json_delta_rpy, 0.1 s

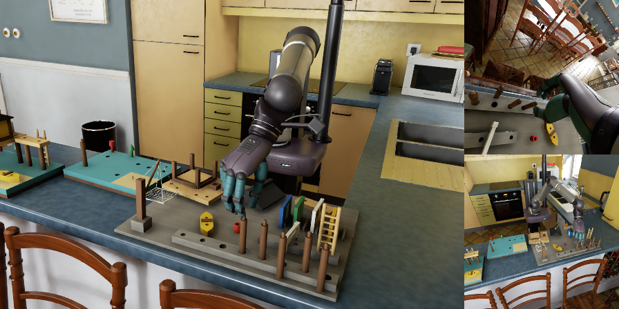R 707 159 134, 0 0 -100, 94 -34 0, 25, tips 15 27 124, 24 67 125, 7 66 125, -10 40 66, -21 40 59. Base. Camera 1315 393 496, -85 -37 -36, -41 91 3

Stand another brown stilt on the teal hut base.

{"arm": {"position": {"x": -0.2, "y": 0.1, "z": -13.0}, "rotation": {"roll": 0.0, "pitch": 0.0, "yaw": 0.3}}}
